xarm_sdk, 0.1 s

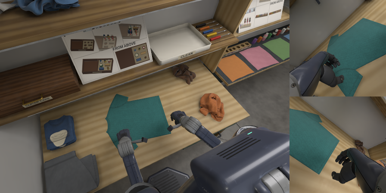R 389 -147 138, 0 -1 -100, 99 -16 0, 35, tips 15 23 124, 21 72 125, 4 73 125, -12 73 122, -28 75 109. L 428 164 105, 0 0 -100, -99 15 0, 35, tips 15 -23 124, 21 -72 125, 4 -73 125, -12 -73 122, -28 -75 109. Base. Camera 98 188 1063, 50 -22 -84, -42 -91 -1
right.set_servo_cartesian([389.4, -146.8, 137.5, -179.8, 0.3, 81.0])
right.set_gripper_position(307)
right.move_thumb(15.4, 22.9, 124.1)
right.move_index(20.9, 72.0, 125.5)
right.move_middle(4.1, 73.2, 125.3)
right.move_ring(-12.4, 73.0, 121.8)
right.move_little(-27.7, 75.2, 109.3)
left.set_servo_cartesian([428.4, 164.0, 105.0, 180.0, 0.0, -98.6])
left.set_gripper_position(309)
left.move_thumb(15.5, -22.6, 124.1)
left.move_index(20.9, -71.8, 125.5)
left.move_middle(4.2, -73.1, 125.2)
left.move_ring(-12.4, -73.1, 121.7)
left.move_little(-27.7, -75.2, 109.3)
base.move(0.0, 0.0, 0.0)

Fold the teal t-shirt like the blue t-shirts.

right.set_servo_cartesian([394.5, -130.6, 113.1, -180.2, -0.2, 79.0])
right.set_gripper_position(249)
right.move_thumb(15.4, 20.9, 124.1)
right.move_index(20.9, 72.9, 125.5)
right.move_middle(4.1, 72.2, 125.3)
right.move_ring(-12.5, 73.5, 121.8)
right.move_little(-27.6, 75.0, 109.3)
left.set_servo_cartesian([415.3, 174.2, 89.4, 179.9, 0.0, -100.6])
left.set_gripper_position(244)
left.move_thumb(15.5, -21.6, 124.1)
left.move_index(20.9, -72.8, 125.5)
left.move_middle(4.1, -72.1, 125.2)
left.move_ring(-12.5, -72.9, 121.7)
left.move_little(-27.7, -75.0, 109.3)
base.move(-0.1, -0.1, 0.0)
